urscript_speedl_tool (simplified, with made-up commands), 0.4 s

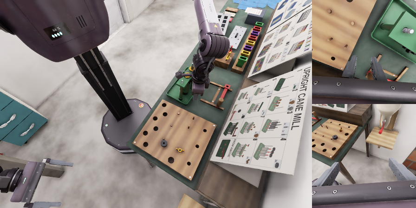R -371 553 26, 82 57 -4, -5 0 -100, 110. L 139 625 413, 0 100 0, 18 0 98, 31. Base. Camera 766, -8 86 51, 100 9 0

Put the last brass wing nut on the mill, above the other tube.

right: speedl(in_tool([-0.001, 0.001, 0.000, 0.00, 0.00, 0.00]), a=5)
right: rq_move(0)
left: speedl(in_tool([0.044, -0.225, 0.053, 0.01, -0.01, 0.05]), a=5)
left: rq_move(183)
set_base([0.000, 0.000, 0.000])
